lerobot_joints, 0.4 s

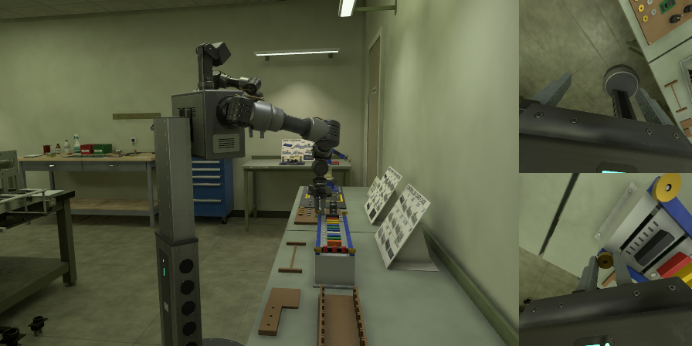R joints 77 16 -106 76 -68 -8 -38, 545 -156 140, 0 0 -100, 14 -99 0, 26. L joints 132 40 -130 101 -73 28 144, 521 362 478, 0 0 -100, 0 -100 0, 110. Torso joints 926. Base. Camera -685 -1577 605, 53 84 -15, 84 -54 -2
{"right_j1.pos": 76.5, "right_j2.pos": 16.3, "right_j3.pos": -106.0, "right_j4.pos": 75.7, "right_j5.pos": -67.7, "right_j6.pos": -7.7, "right_j7.pos": -38.4, "right_grip.pos": 23, "left_j1.pos": 131.5, "left_j2.pos": 39.9, "left_j3.pos": -130.4, "left_j4.pos": 100.6, "left_j5.pos": -73.4, "left_j6.pos": 28.1, "left_j7.pos": 143.7, "left_grip.pos": 100, "t1.pos": 926.1, "forward.pos": 0.0, "left.pos": 0.0, "turn_left.pos": 0.0}

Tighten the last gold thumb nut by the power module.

{"right_j1.pos": 72.6, "right_j2.pos": 17.0, "right_j3.pos": -97.8, "right_j4.pos": 73.5, "right_j5.pos": -72.8, "right_j6.pos": -12.2, "right_j7.pos": 11.6, "right_grip.pos": 0, "left_j1.pos": 131.4, "left_j2.pos": 39.8, "left_j3.pos": -130.4, "left_j4.pos": 100.6, "left_j5.pos": -73.3, "left_j6.pos": 28.0, "left_j7.pos": 143.8, "left_grip.pos": 100, "t1.pos": 926.6, "forward.pos": 0.0, "left.pos": -0.1, "turn_left.pos": 0.0}
